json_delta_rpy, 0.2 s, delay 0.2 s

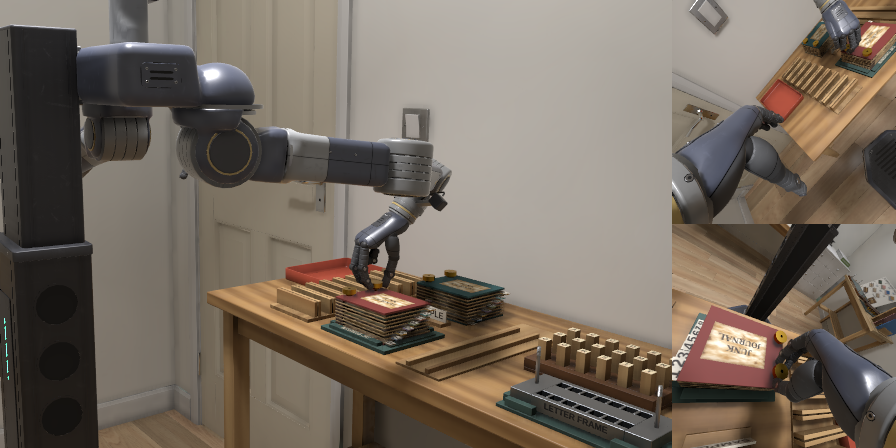R 493 -70 77, 0 0 -100, -95 30 0, 19, tips 14 29 124, 24 63 125, 6 62 125, -9 40 64, -21 39 58. L 307 277 258, -12 0 -99, -96 24 12, 96, tips 15 12 123, 21 -106 124, 4 -106 125, -13 -107 122, -28 -104 102. Base. Camera -396 -1170 443, 57 80 -18, 81 -58 2

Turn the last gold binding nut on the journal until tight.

{"right": {"position": {"x": -0.5, "y": 0.7, "z": -0.9}, "rotation": {"roll": 0.1, "pitch": -0.2, "yaw": -17.4}, "grip": 0.04, "thumb": {"thumb_x": 0.3, "thumb_y": 0.9, "thumb_z": -0.4}, "ring": {"ring_x": -0.5, "ring_y": 0.0, "ring_z": -1.6}, "little": {"little_x": -0.1, "little_y": 0.2, "little_z": -1.2}}}
